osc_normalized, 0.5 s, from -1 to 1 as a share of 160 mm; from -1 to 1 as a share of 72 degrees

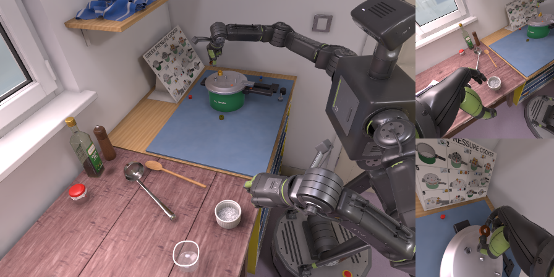R 547 -493 220, 0 0 -100, 20 -98 0, 13, tips 17 27 106, 18 66 107, 6 45 64, -10 42 58, -21 41 52. L 399 351 285, -17 -29 -94, -86 50 0, 75, tips 15 -2 124, 24 -91 125, 6 -92 125, -10 -40 66, -21 -39 59. Base. Camera 516 780 877, 5 -74 -67, -100 -1 -7

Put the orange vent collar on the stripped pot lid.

[0.000, -0.001, -0.001, 0.000, 0.000, 0.000, 0.80, 0.000, 0.000, 0.000, 0.000, 0.000, 0.000, 0.000, 0.000, 0.000, 0.000, 0.000, 0.000, 0.000, 0.000, 0.000, -0.001, -0.004, 0.001, 0.000, 0.000, 0.000, -0.54, 0.000, 0.000, 0.000, 0.000, 0.000, 0.000, 0.000, 0.000, 0.000, 0.000, 0.000, 0.000, 0.000, 0.000, 0.000, -0.198, -0.167, -0.216]
